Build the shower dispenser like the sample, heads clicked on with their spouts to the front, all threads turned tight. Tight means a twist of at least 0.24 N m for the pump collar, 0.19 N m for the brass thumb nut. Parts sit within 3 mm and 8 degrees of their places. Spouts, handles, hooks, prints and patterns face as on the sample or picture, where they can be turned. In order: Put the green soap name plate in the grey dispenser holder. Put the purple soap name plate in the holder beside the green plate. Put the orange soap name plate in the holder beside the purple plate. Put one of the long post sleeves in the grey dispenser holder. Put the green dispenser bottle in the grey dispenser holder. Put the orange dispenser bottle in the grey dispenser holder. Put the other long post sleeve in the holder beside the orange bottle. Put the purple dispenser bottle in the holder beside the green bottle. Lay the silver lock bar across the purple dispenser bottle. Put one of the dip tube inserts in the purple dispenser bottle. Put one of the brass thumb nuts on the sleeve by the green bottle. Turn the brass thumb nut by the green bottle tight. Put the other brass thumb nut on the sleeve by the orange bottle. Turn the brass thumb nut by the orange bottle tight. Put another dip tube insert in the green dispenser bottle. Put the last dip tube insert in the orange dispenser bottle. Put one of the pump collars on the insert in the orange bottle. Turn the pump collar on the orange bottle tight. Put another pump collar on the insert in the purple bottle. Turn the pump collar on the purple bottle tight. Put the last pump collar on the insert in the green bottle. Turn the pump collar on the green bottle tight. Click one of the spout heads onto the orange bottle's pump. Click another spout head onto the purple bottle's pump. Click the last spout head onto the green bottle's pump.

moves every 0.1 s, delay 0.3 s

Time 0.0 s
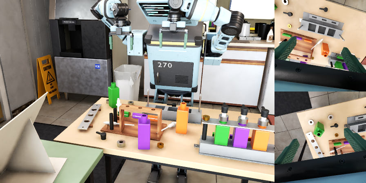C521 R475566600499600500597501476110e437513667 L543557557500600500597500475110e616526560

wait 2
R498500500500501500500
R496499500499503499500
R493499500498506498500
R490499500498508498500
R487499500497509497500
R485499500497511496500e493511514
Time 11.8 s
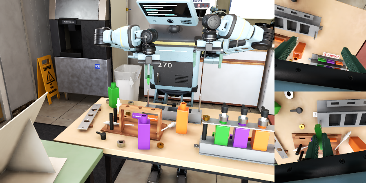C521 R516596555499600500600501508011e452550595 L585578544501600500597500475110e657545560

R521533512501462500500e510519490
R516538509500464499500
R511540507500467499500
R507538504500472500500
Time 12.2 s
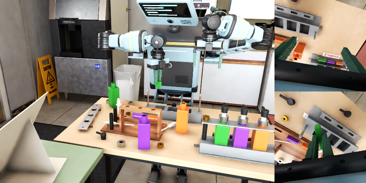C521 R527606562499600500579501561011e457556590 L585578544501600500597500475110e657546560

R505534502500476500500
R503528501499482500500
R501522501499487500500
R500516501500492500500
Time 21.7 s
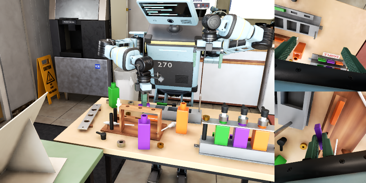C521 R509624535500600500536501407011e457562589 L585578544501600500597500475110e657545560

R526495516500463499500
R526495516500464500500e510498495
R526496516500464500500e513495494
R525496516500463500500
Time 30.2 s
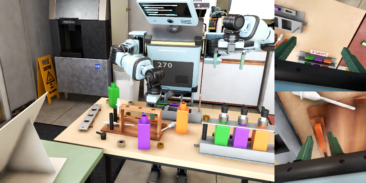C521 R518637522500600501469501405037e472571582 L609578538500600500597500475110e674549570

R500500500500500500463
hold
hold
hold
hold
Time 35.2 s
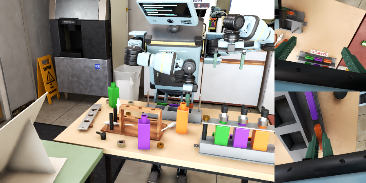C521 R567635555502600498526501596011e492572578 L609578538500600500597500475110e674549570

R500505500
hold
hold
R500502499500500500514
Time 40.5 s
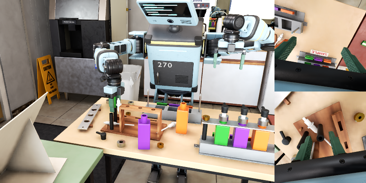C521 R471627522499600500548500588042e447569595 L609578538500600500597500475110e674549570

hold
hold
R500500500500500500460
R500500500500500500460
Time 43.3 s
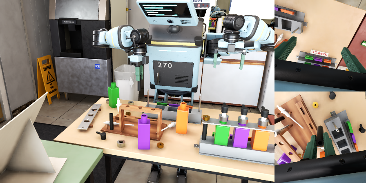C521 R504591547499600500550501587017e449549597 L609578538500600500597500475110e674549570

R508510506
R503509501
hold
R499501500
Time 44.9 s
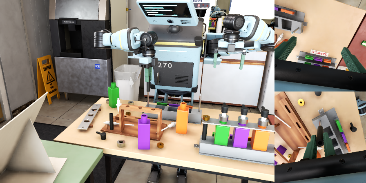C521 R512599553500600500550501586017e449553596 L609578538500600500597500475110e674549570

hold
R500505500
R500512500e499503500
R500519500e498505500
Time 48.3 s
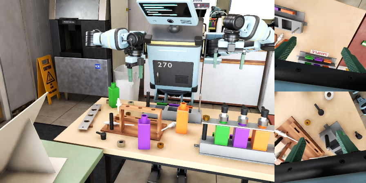C521 R491600566500600499568501573074e431554614 L609578538500600500597500475110e674549570

R459504525500511501500
R465507521501510501500
R473512516501508500500
R482514510500506500500
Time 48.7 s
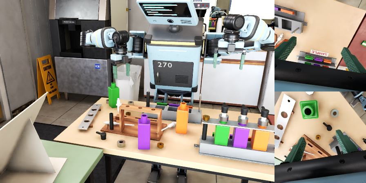C521 R472600577500600499579501561074e420556634 L609578538500600500597500475110e674549571

R491513505500504500500
R497509502
R500505500
hold
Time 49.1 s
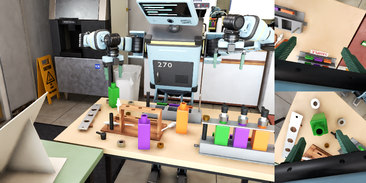C521 R464605582500600499585500553074e417560643 L609578538500600500597500475110e674549571

hold
hold
R500504500500501500500
R500509500500502500500
R500516500
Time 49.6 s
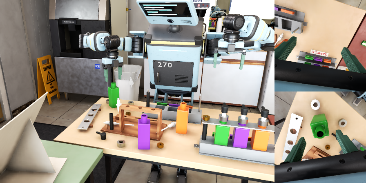C521 R464607582500600499585500553074e417561643 L609578538500600500597500475110e674549570

R500522500501501500500
R500525500
R500524500
R500520500
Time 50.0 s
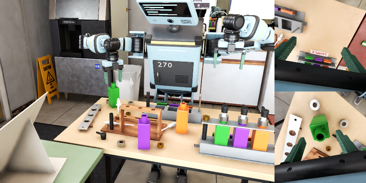C521 R464613582500600500586500551074e417563643 L609578538500600500597500475110e674549570

R500516500
R500511500
R500507500
R500504500
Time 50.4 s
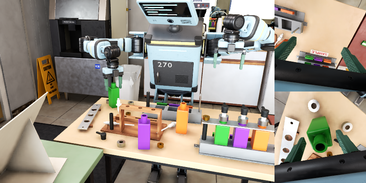C521 R464622582500600500586500551074e417566643 L609578538500600500597500475110e674549570

hold
hold
hold
R500500500500500500473
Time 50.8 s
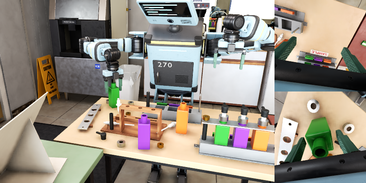C521 R464624582500600500586500551074e417567643 L609578538500600500597500475110e674549570

hold
hold
hold
hold
hold
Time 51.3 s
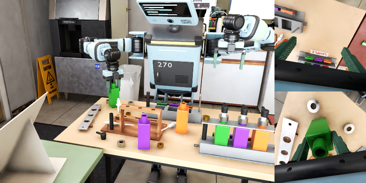C521 R464624582500600500586500551050e417567643 L609578538500600500597500475110e674549570

R500500500500500500496
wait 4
R500495500
R501488500500499500500
R507479497500497500500e502489493
R514473493500495500500e505484484
R522468488500493500500e508484476
R530465484500492500500
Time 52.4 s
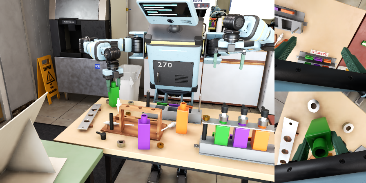C521 R464621582500600500586500552050e417565642 L609578538500600500597500475110e674549570

R534465482500491500500
R535467482500491500500
R536468482500491500500
R537468481500491500500e524479466
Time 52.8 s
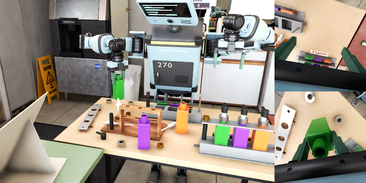C521 R475606577500600500579500561050e422558629 L609578538500600500597500475110e674549570

R537469481500491500500e527478468
R537469481499492500500e529479470
R538471480499491500500e532482470
R540473479500490500500e536483470
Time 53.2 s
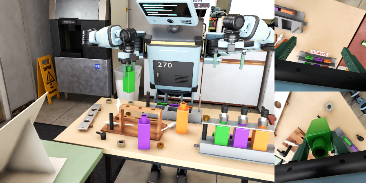C521 R490592569499600500570500571050e433549614 L609578538500600500597500475110e674549570

R542480479500489500500e538487471
R543488478500487500500e538492473
R541503479500485499500e536501474
R537519480499485499500e530508478
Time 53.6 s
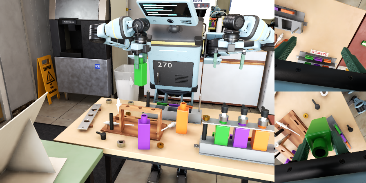C521 R507580560499600500560500580050e448542601 L609578538500600500597500475110e674549570

R528534485499487500500e522515482
R519543490499489500500e513521486
R511545494500491500500e505525490
R505541497500493500500e502522493
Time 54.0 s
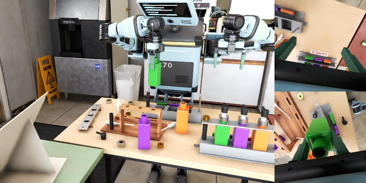C521 R524584551499600500541500591050e461545591 L609578538500600500597500475110e674549570

R503534499500494500500e499517496
R501527500500496499500e498514498
R500518500
R499512500
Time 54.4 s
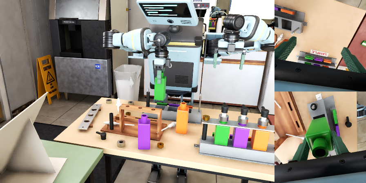C521 R528602549499600500529500596050e463554587 L609578538500600500597500475110e674549570

R500505500
hold
hold
R500502501500499500500
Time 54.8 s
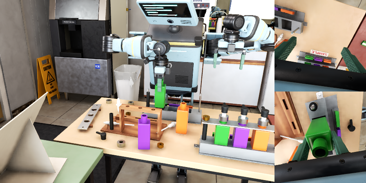C521 R528610548500600500527500596050e462557587 L609578538500600500597500475110e674549570

R500505501
R500507500
R500507500
R500506500
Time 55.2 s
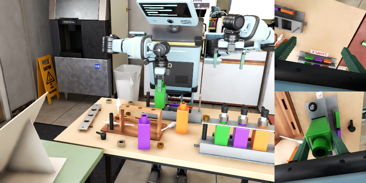C521 R528611549500600500526500597050e462558587 L609578538500600500597500475110e674549570

R500505500
R500503500
hold
hold
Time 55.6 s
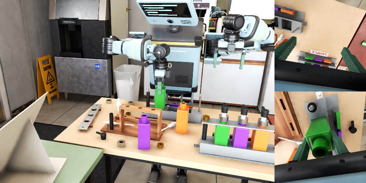C521 R528613549499600500526500597050e462559587 L609578538500600500597500475110e674549570

hold
R500504500
R500509500
R500513500
R500513500
R500511500
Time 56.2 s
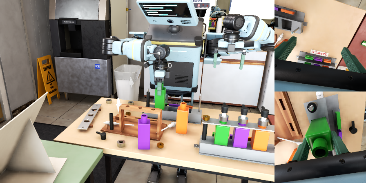C521 R528615549499600500526500597050e462561587 L609578538500600500597500475110e674549570

R500508500
hold
hold
hold
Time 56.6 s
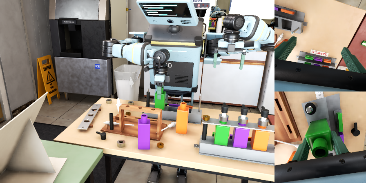C521 R528620549500600500526500597050e462563587 L609578538500600500597500475110e674549570

R500500500500500500512
hold
hold
hold
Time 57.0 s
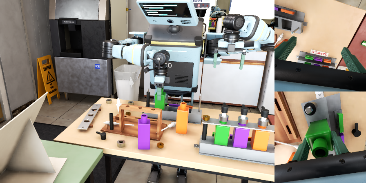C521 R528621549500600500526500597051e462563587 L609578538500600500597500475110e674549570

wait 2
R500495500 L499496500500500500464
R500489500 L497492499
R500480500e501486501 L489492494e490492494
R499473500 L478497488500501500500e481490488
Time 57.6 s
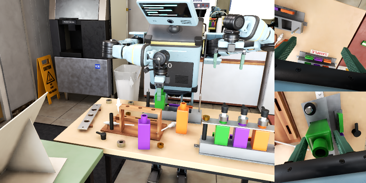C521 R528620549500600500526500597062e462563587 L609578538500600500597500475103e674549570

R497470500 L468504482
R492471500 L462511479500501500500
R482470498 L459515477
R472469498 L459517477499501500500
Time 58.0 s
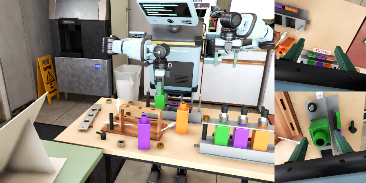C521 R528610549499600500526500597062e462557587 L600576533500600501597500474074e666545565

R469469498 L459519478499501500500
R470472499 L460520478499501500500
R475477499e487487512 L461520478e461504486
R480482499 L460521478500501501500e460505488
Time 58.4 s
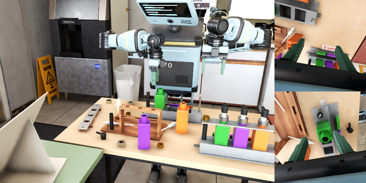C521 R518596548500600500526500597062e455552592 L582583524501600501596500473074e650547556

R487487499 L461522478499502501500e458507489
R493492499 L462524479
L467524481499501500500
R499499500 L472523484
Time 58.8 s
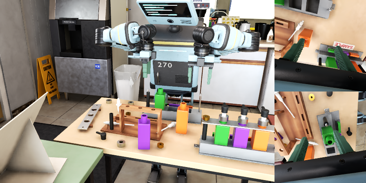C521 R509588548500600500526500597062e451548596 L565593514500600501596500471074e632549551

L479522488
L487519492
L494514496
L498509499500501500500
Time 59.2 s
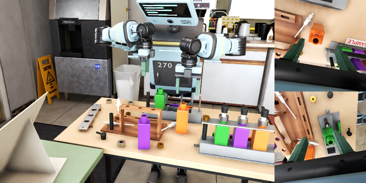C521 R508587548500600500526500597062e451547596 L553603508501600500595500470074e617554549

L500505500
hold
hold
hold
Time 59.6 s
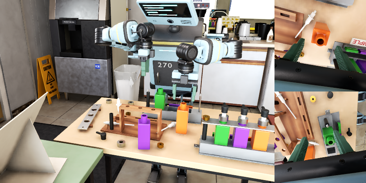C521 R508587548500600500526500597062e451547596 L551607507501600500595500469074e615557549

L500504500500499501500
L500509500500498501500
L500516500
L500522500500499500500
L500525500
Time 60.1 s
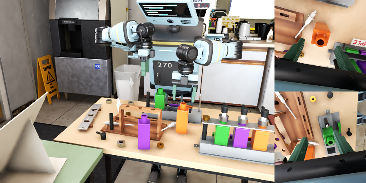C521 R508587548500600500526500597062e451547596 L551609507500600500596500471074e616558548

L500525500
L500521500
L500516500
L500511500
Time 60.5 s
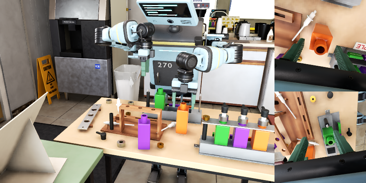C521 R508587548500600500526500597062e451547596 L551619507500600500596501472074e617563548

L500508500
L500504500
hold
hold
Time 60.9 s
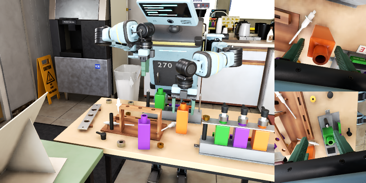C521 R508587548500600500526500597062e451547596 L551625507500600500596501472074e617566548

L500500500500500500473
hold
hold
hold
hold
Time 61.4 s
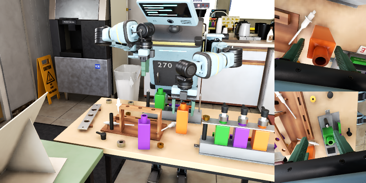C521 R508587548500600500526500597062e451547596 L551625507500600500596501472064e617566548

hold
L500500500500500500496
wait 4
L500495500
L501489501
L502480507
L505474514
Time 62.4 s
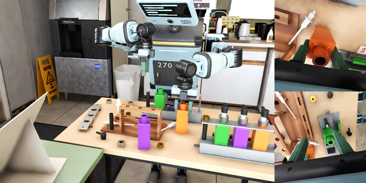C521 R508587548500600500526500597062e451547596 L551624507500600500596501472050e617566548

L509472526e522481502
L512474536501499500500
L514477542
L515481543
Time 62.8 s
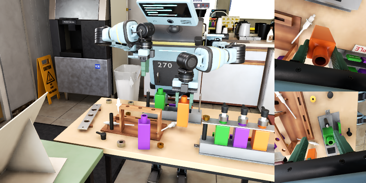C521 R508587548500600500526500597062e451547596 L553614513499600500596500472050e622560548

L514487542
L513493538
L509503528501499499500
L506511518e509500502
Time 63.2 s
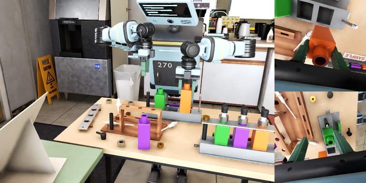C521 R508587548500600500526500597062e451547596 L559606531499600500596501473050e635555550

L503514509
L501510503
hold
hold
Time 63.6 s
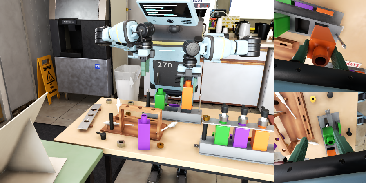C521 R508587548500600500526500597062e451547596 L562609539500600501596500473050e639555551

hold
L500504500499500500500
L500507500499500501500
L500509500
L500508499
